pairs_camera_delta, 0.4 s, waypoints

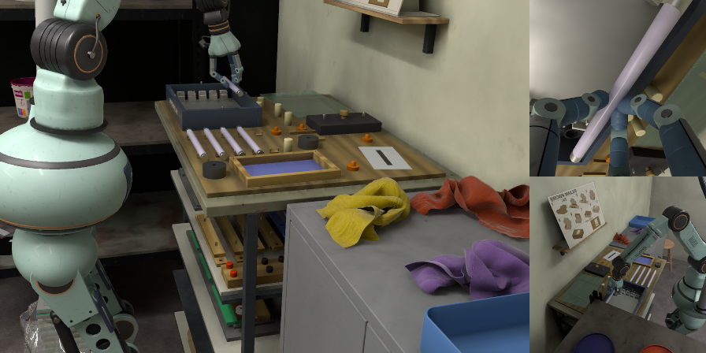R -94 -281 1765, 22 88 42, 93 -32 18, 6, tips 0 -19 146, 5 5 146, -5 5 146. Base. Camera 495, 3 -93 -37

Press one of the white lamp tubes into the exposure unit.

position x=-5 y=-1 z=+15 rotation rx=+0.4 ry=+0.3 rz=-0.5 grip=+19 thumb thumb_x=+0 thumb_y=+26 thumb_z=-15 index index_x=-29 index_y=-19 index_z=-27 middle middle_x=+29 middle_y=-19 middle_z=-27 | base forward=+0 left=+0 turn_left=+0.0
